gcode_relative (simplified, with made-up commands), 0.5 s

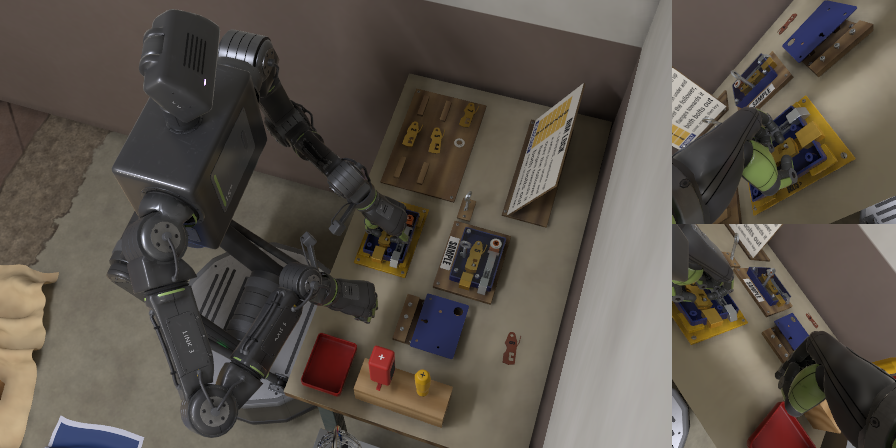R 375 -106 91, 0 -1 -100, 91 41 -1, 0, tips 21 44 80, 18 47 124, 6 44 74, -10 40 66, -22 39 60. L 367 103 19, -8 5 -100, -100 4 9, 10, tips 18 -28 106, 18 -64 108, 7 -44 68, -10 -41 60, -21 -40 54. Base. Camera 670 -725 1755, -22 42 -88, 94 33 -7

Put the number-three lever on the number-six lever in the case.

T2 G91 G1 X0.0 Y0.0 Z0.0 A0.0 B0.0 C0.0 S13.8
T2 M100 (thumb) 0.7 5.5 2.3
T2 M100 (index) -0.5 -8.6 2.2
